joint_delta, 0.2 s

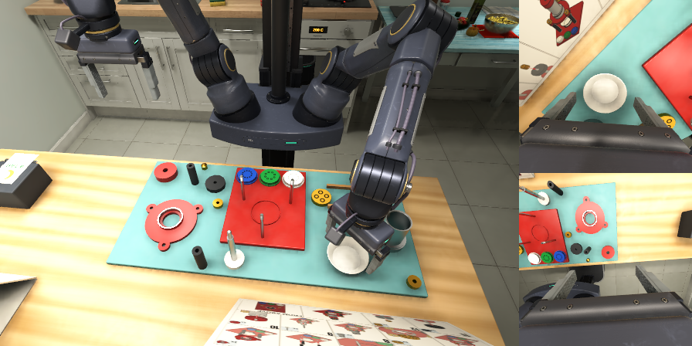R joints 4 6 9 83 -21 93 4, 408 -294 1172, 0 0 -100, 1 -100 0, 110. L joints 3 48 11 69 -31 68 -30, 589 202 926, 0 0 -100, -74 -67 0, 107. Torso joints 512. Base. Camera 912 59 1495, -67 -10 -73, -12 99 -3

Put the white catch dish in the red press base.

L501502498504498492502500 B500500500
